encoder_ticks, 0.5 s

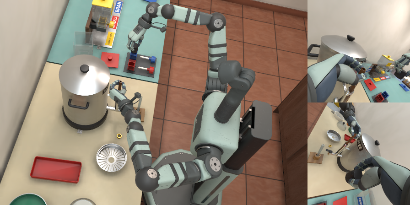R joints 164 39 17 86 24 -59 -78, 501 -293 339, 0 0 -100, 58 81 0, 26, tips 13 19 105, 20 57 105, 5 59 105, -8 36 47. L joints 115 36 72 114 7 19 13, 518 -80 315, -1 -97 -25, -100 1 0, 9, tips 13 -29 104, 19 -51 105, 5 -51 105, -9 -35 49. Torso joints 644. Base. Camera 392 804 1612, -3 -54 -84, -97 -19 15
3916,2494,2243,3031,2320,1371,1157,26,13,19,105,20,57,105,5,59,105,-8,36,47,3352,2453,2863,3340,2131,2261,2198,9,13,-29,104,19,-51,105,5,-51,105,-9,-35,49,644,0,0,2048

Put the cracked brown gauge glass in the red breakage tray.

3916,2494,2244,3030,2320,1371,1158,11,12,32,102,19,53,104,5,51,102,-8,36,47,3480,2442,2937,3273,2269,2142,2328,0,14,-39,101,19,-46,103,5,-47,102,-9,-36,47,643,0,0,2048
